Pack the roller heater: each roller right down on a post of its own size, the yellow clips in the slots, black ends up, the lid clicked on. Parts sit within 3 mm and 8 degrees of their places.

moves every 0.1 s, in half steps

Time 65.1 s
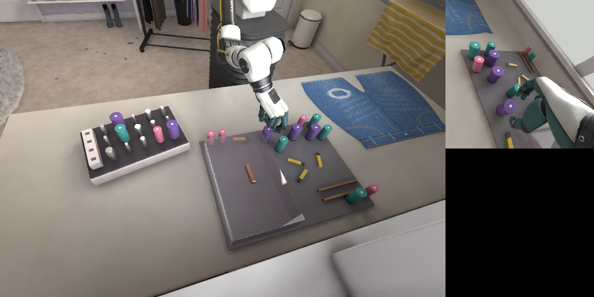C555 R550632369500600500578500437046t515516624i524578625m506577625r490540566l478539559e516616453

R506506502
R500498503
hold
hold
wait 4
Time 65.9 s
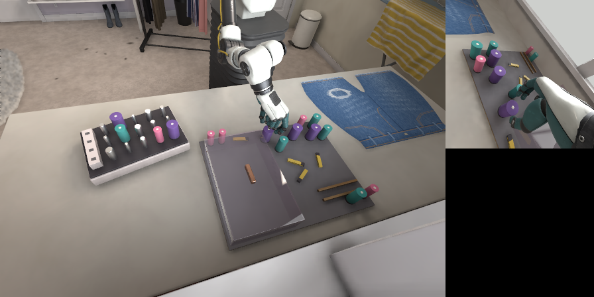C555 R550633369500600500578500437046t515516624i524578625m506577625r490540566l478539559e516617453

hold
R500496500
hold
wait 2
R502516504
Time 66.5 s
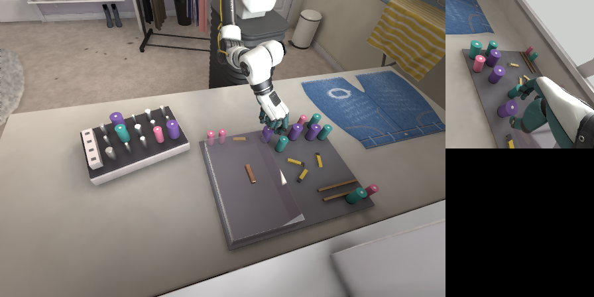C555 R550633368500600500578500437046t515516624i524578625m506577625r490540566l478539559e516616453

R500536506
R500548506
R500538503t500506500i500495500m500494500
R502522501t501503500i500499500m500499500
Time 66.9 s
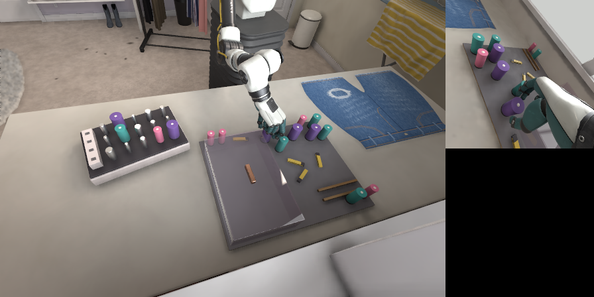C555 R550641369500600501578500437044t515517624i524577625m506576625r490540566l478539559e516619455

R502508501t501516497i499493499m500493498r500500498l501500499
Rt500503500i500496500m500495500r500501500l501500500
R500498503t500502501m500496501r500500501
Rt500502500i500499500m500500501r500500501
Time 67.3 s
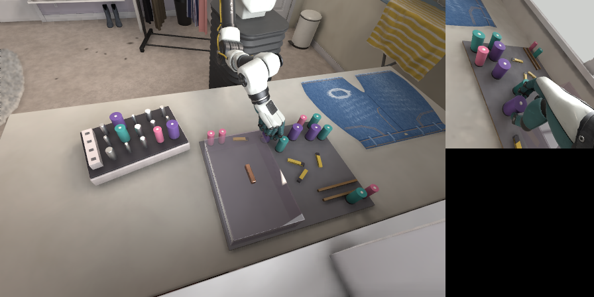C555 R550642369500600500578500437033t515523624i524572625m506570625r490540566l479539559e516619455

Rt502521495i499493499m500494498r500500498l500500499
Rt504535487i498486497m499486494r500500497l500500497
R500482503t504535485i498482495m499483492r500500497
R497456503t504534486i498479494m499481492r500500497l501500497
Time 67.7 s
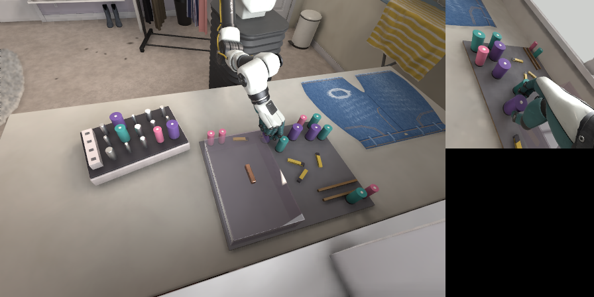C555 R550642369500600501578500437028t515528623i523573625m506570625r490540563l479540557e515619455

R490422502t503532487m500482493r500500497
R482394503t503530488i498481495m500483494r500500497l500500498
R472384505t503527490i498484496m500486495r500500497l500500498
R462394507t503523492i498486497m500488496l500500498
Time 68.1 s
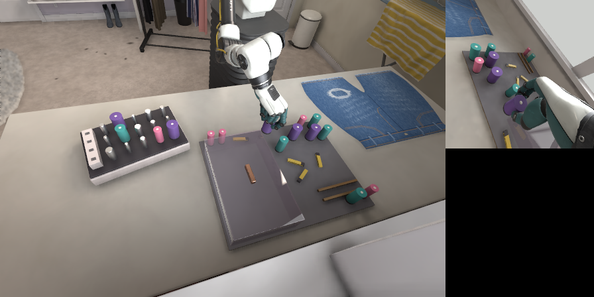C555 R547625369500600500578500437028t515527624i524572625m506569625r490540560l479540554e514614451

R437424509t502520494i498488498m500490497r500501497l500501498
R407456510t502518495i498489498l500501498
R383478510t501516495m500491497
R373486513t501515496i499490498m500492498r499501499l500501499
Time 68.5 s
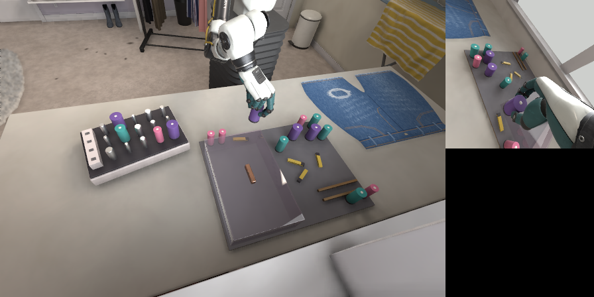C555 R531615370500600500578500437029t515526624i523572626m506569625r491541557l479541552e499610449

R373488513i499491498m501493498l500501499
R373488513t501517495i499490497m501492497r499501499
R376488512t501518495r500501499
R375488514t502519495i499490498r500502499
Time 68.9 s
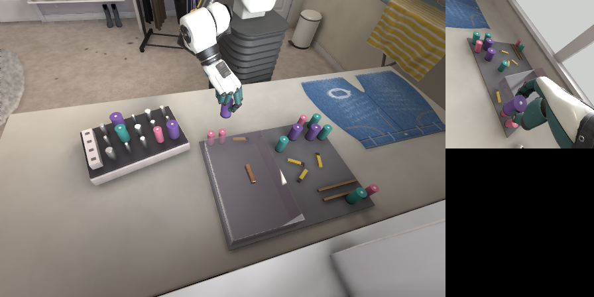C555 R507614372500600500578500437029t515526624i524571625m507569625r490542556l478542551e474604453

R375488514t502521494i499489498m499491498
R373488513t502523493i498488498m499490497
R373488513t502522493i498488497
R373488513t502521493
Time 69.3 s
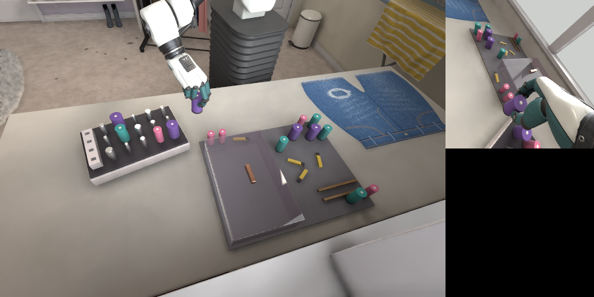C555 R483612374500600500578500437029t515527624i524572625m506570625r490543556l478542551e455592461

R375488514t502520494m500491497
R375488514
R376490512t502519494i499489497
R379492512
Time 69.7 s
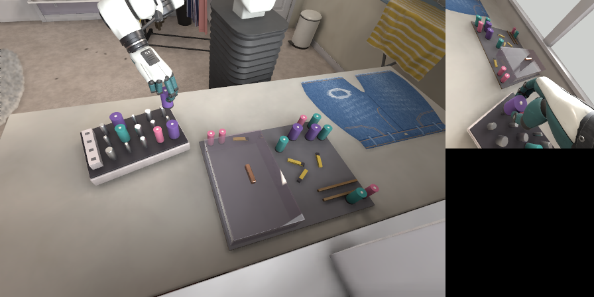C555 R459611376500600500578500437029t515527624i524572625m506570625r490543556l478542551e446581466

R397500512
R429512513
R461516509
hold
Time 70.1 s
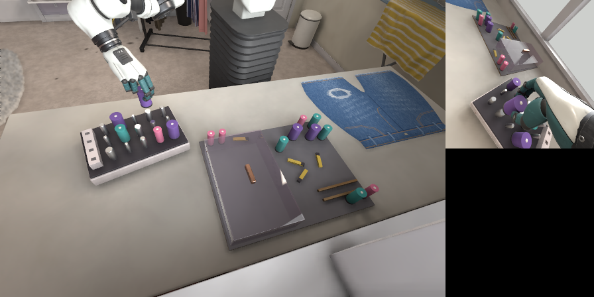C555 R443613377501600500578500437029t515526624i524572625m506570625r490543556l478542551e447580464

hold
hold
hold
hold
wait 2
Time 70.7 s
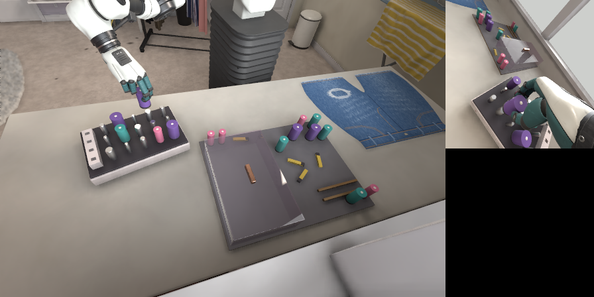C555 R442613377500600500578500437029t515526624i524572625m506570625r490543556l478542551e448580464

hold
R502496507
R503496508
hold
hold
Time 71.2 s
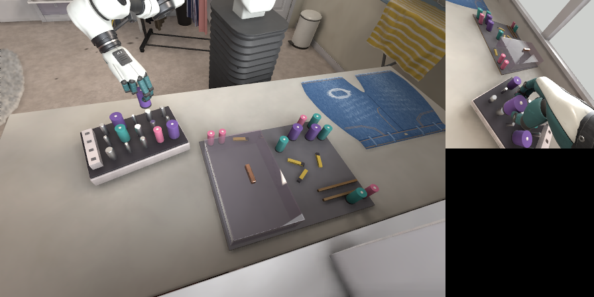C555 R443613377500600500578500437029t515526624i524572625m506570625r490543556l478542551e447580464

hold
R502518507
R502544510
R502570510
R502574507t502515496i498491498m501494498
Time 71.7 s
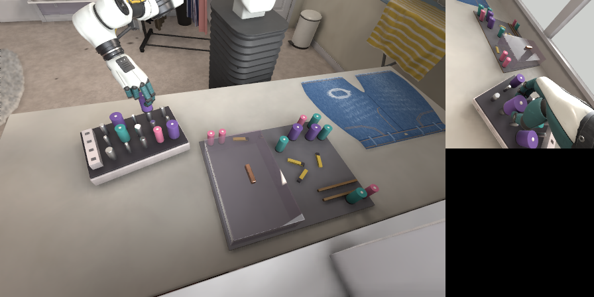C555 R443620378500600500578500437029t515526624i524572625m506570625r490543556l478542551e446581467

R503568505t501505499i499497500m500498500
R503552505t500499500i500501500m500501500
R503526505
R503508505
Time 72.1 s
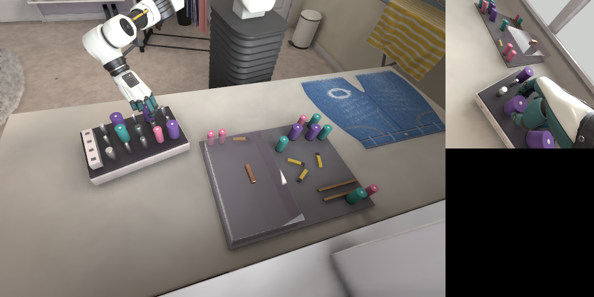C555 R443632378500600501578500437033t515524624i524573625m506571625r490543556l478542551e446585467

hold
Rt500502500m500499500
hold
Rt500497500i500505500m500505500
R502494504t500496500m500506500
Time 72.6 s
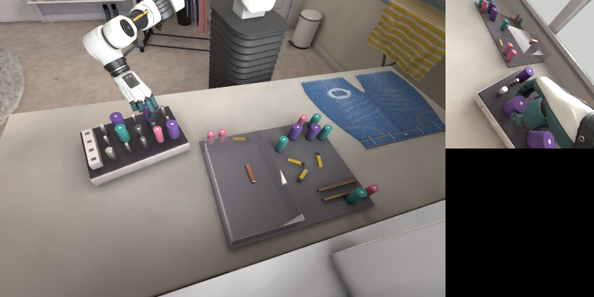C555 R443632378500600500578500437036t515523624i524575625m506573625r490543556l478542551e447585467

Rt500496499i500503500
R500492506t500497500i500498500m500502500r500499502l500499501
R502480507i500498500r500497503l501497503
R500456506m500499500r500499505l501498505
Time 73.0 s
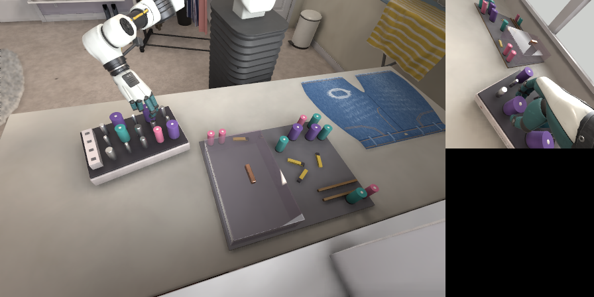C555 R443630378500600500578500437042t515519624i524575625m506576625r490541558l478540553e446585467

R517438504t501502500r500498508l501499507
R547436503500498500500t501507499i499498500m500496499r500500505l500500504
R583454505500494500500t500502500i500499500m500499499r500499505l500500504
R610476504500492500500t500498500m500499500r500500502
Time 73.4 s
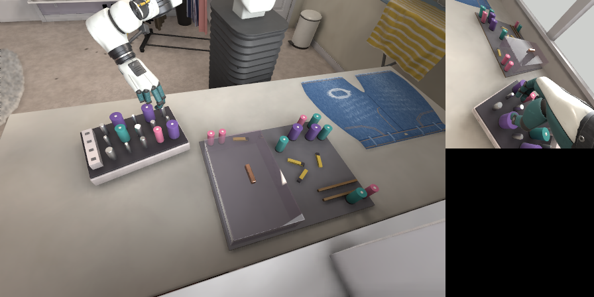C555 R453620378500600500579500439036t515523624i524574625m506574625r490540565l479539559e444581468

R625494504498492499500
R632504503498492499500
R631506504498492499500
R632506503500490500500
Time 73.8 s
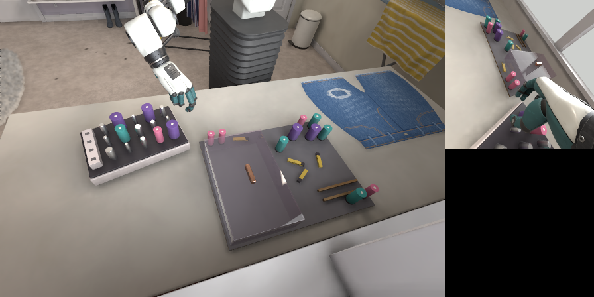C555 R477622378500600500582500443040t515519624i524574625m506574625r490540566l479539560e447588468

R629504503500492500500
R632504503500492500500
R631504504500492500500
R630504506498492499500
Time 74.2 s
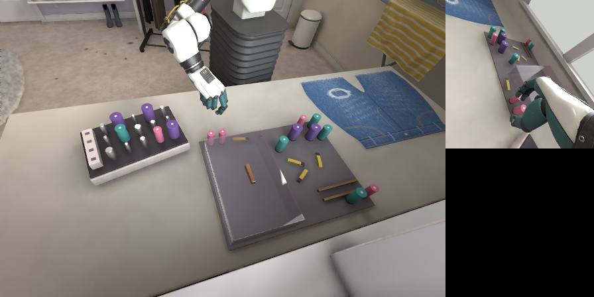C555 R502623378500600500585500448040t515519624i524574625m506574625r490540566l479539560e461602461

R631504507498492499500
R630504508500492500500
R633504508500492500500
R630504508500492500500
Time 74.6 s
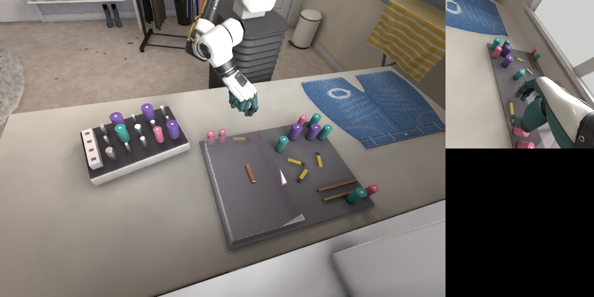C555 R527625379500600500588500452040t515519624i524574625m506574625r490540566l479539560e484614456

R630504511500492500500
R629504513500492500500
R630506514500492500500
R629506516500492500500
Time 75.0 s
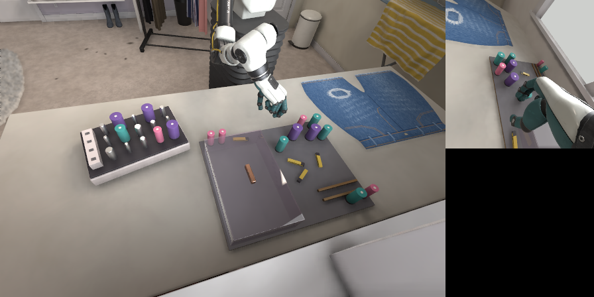C555 R551626380500600501590500457040t515519624i524574625m506574625r490540566l479539560e509618454

R628504517499492502500
R629504518497492500500
R629504521498492499500
R630504524500492500500
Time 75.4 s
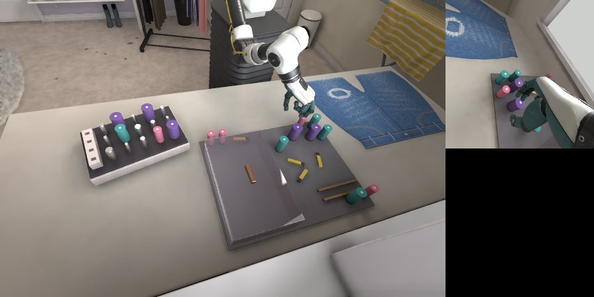C555 R576628384500600500593500462040t515519624i524574625m506574625r490540566l479539560e532617457

R625506526500492500500
R624510527500492500500
R603516525498492499500
R574520518
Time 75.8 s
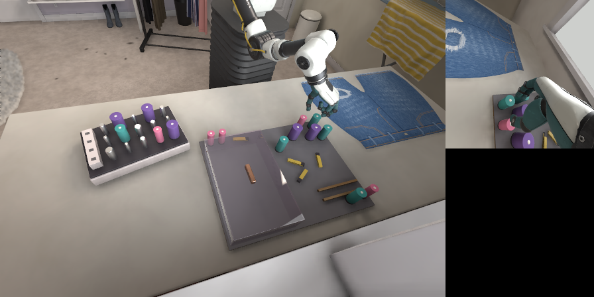C555 R598631388500600501594500467040t515519624i524574625m506574625r490540566l479539560e548612461

R539518510
R516510506
hold
hold
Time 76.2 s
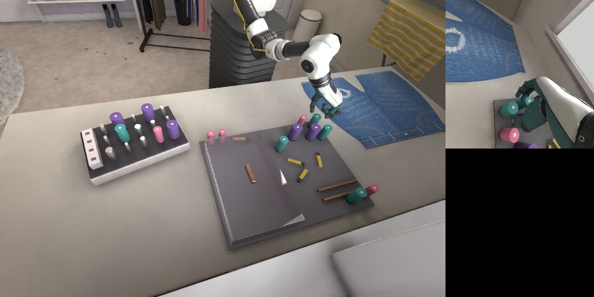C555 R601633389501600500595500467040t515519624i524574625m506574625r490540566l479539560e551612463

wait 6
R497496500
hold
hold
hold
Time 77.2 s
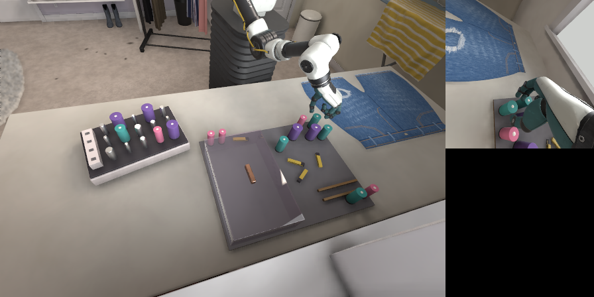C555 R600633388501600500594499467040t515519624i524574625m506574625r490540566l479539560e551612463

R500520503
R500544503
R500556503
R502546501t500505500i500495500m500494500
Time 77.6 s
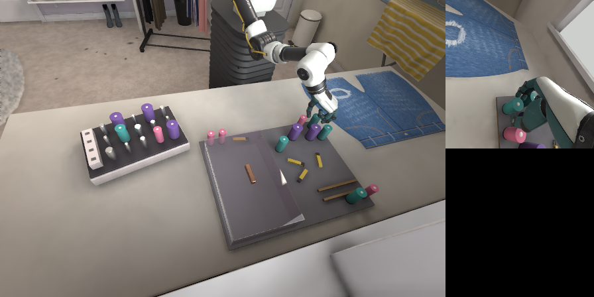C555 R600641388501600500594500467040t515519624i524574625m506574625r490540566l479539560e550614464

R500528503t500503500i500499500m500498500
R500512503t501516497i499493499m500493498r500500498l500500498
Rt500503500i500496500m500495500r500500501l501500500
Rt500502501r500500501
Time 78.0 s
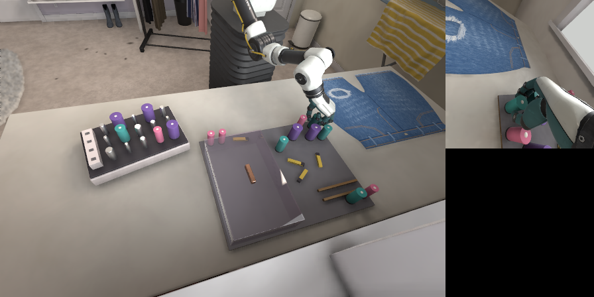C555 R600644388501600500594499467026t515527623i524569625m506567625r490540566l479539559e549615465

Rt500494502i500502501m500497501r500500501l500500501
R500498503t501509498i499497499m500497498r500500499
Rt502527491i498487496m500488495r500500497l500500498
Rt503534487i498482495m500485494
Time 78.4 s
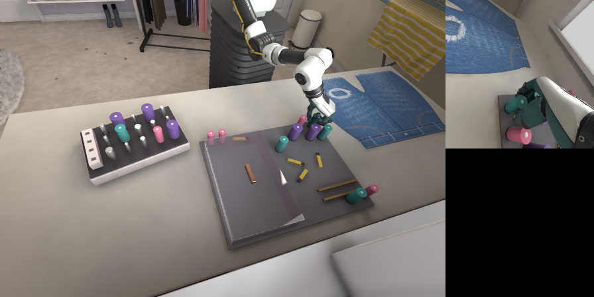C555 R600644388501600500594499467022t515529623i524568625m506564624r490540564l479539559e549615465

R500492503t503529489r500500497l501501497
R497470503t503527490r500500497l501501497
R492442503t503524492i498485496m499488495r500500497
R479410500t503521493i498487496m499490496r500500497l500500498
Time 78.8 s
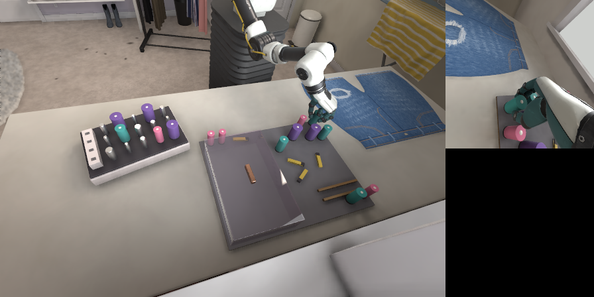C555 R599638388501600500594499467021t515529624i524568625m506563624r490540561l479540555e549614464

R465396501t502518494i498490497m499493496r500500497l500500498
R445406500t502514496i498491498m500495498l500500498
R426432500t502512497i499492498m500496498r500501497l500501498
R403460496i499491498l500501498
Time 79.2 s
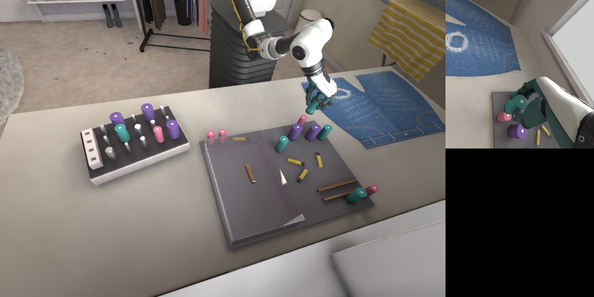C555 R588622388501600500594499467022t515529624i524568625m505563624r490541558l479541553e546612460

R386478497t502513496
R376486497r499501499l500501498
R375488498t501509497i498493498m501498499
R376486497t501512497i498491498m501497499r500501499
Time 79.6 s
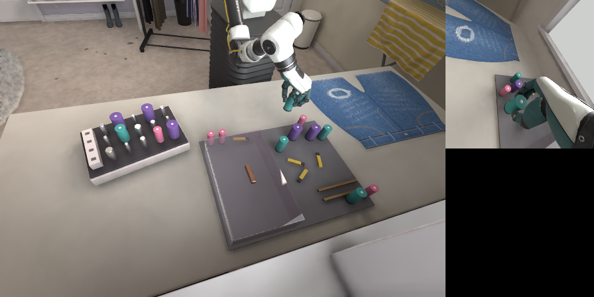C555 R565620387501600500594499467022t515528624i524568625m506563624r490542556l478542551e527616455

R376486497t501511497i498492498r500502499
R378486498t502514496i499491497m500495498
R376486497
R375488498
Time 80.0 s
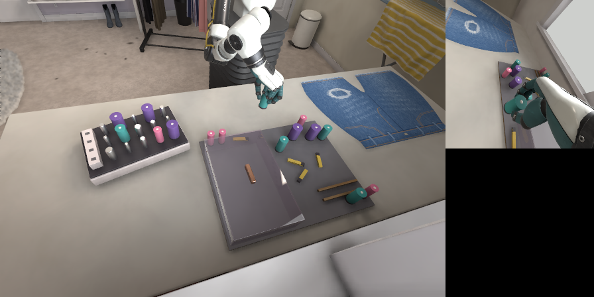C555 R541618386501600500594499467022t516528624i524568625m506563624r490543556l478542550e502616453

R375488498t502515496i498490498
R376486497t502516495m500495498
R376486497
R376486497
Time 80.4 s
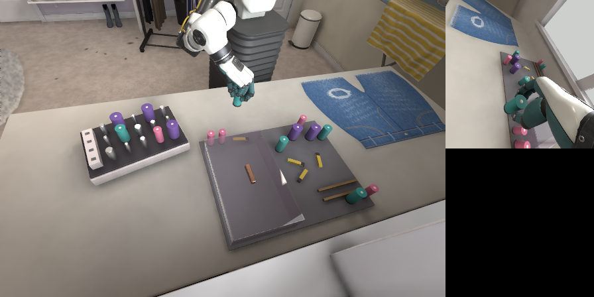C555 R517616385501600500595499467022t516529623i524568625m506563624r490543556l478542550e476609456

R375488498t501515496
R376486497
R376486497
R376486497
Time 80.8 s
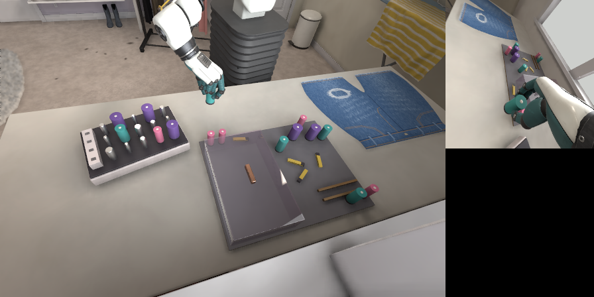C555 R493614384501600500594499467022t515529624i524568625m506563624r490543556l478542550e456595462

R376486497t501513496
R378486498m500496499
R375488498t501513497i499491498
R378492498500500503500
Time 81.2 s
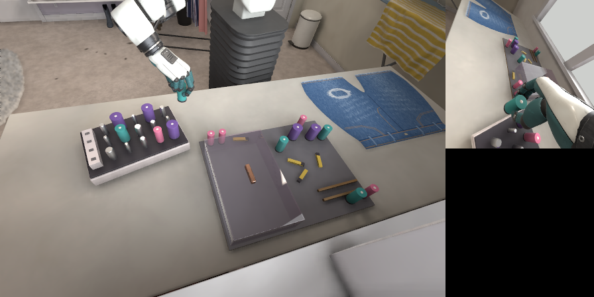C555 R470613383501600500594499467022t515528624i524568625m506563624r490543556l478542550e448584465

R388496499
R415504501t502515496i498490497m500495498
R446512504i498489497
R478512505t502516495m500494498
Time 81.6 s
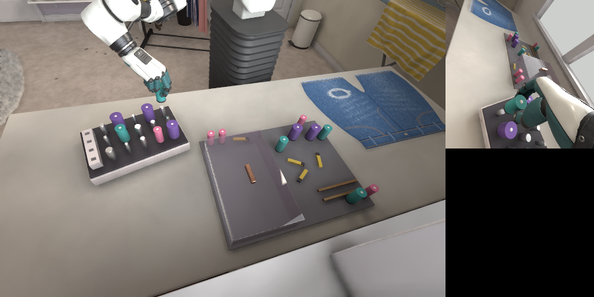C555 R454614382500600500594500467022t515529624i524568625m506563624r490543556l478542550e449582463

R493504505m500495498
Rt502515495
hold
hold
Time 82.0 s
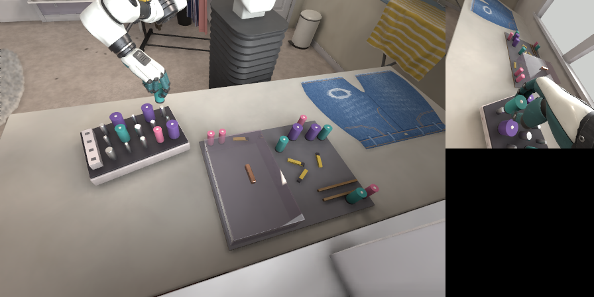C555 R454615382500600500594500467022t515529624i524568625m506563624r490543556l478542550e449583463

hold
Rt502517495i498489497m500494498
Ri498488497
hold
hold
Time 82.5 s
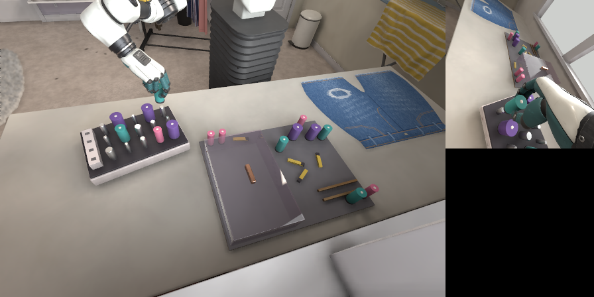C555 R454615382500600500594500467022t515529624i524568625m506563625r490543556l478542550e449583463

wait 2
R502496507
hold
R502494507t502516496i498489497m500495498
hold
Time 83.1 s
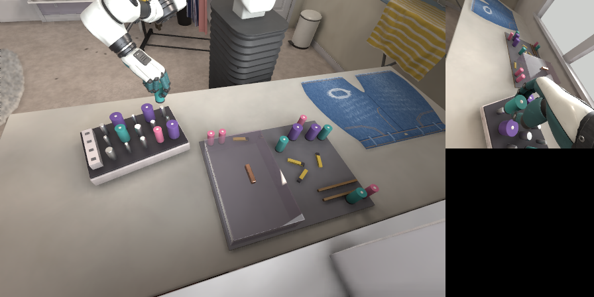C555 R454615383500600500595500467022t515529624i524568625m506563625r490543556l478542550e449583463

hold
hold
R500512506498500496500t502514496i499490497m500496498
R500526506498500490500t502513496
